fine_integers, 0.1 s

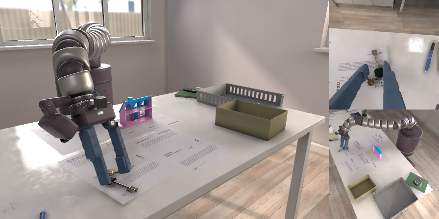R 813 -298 25, 44 3 -90, 22 -97 8, 52. Camera 1323 -534 381, -73 61 -31, 64 77 0
81270,-29807,2477,30130,3712,7132,5169

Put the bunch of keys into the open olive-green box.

81182,-29949,2261,30146,3697,7215,5170
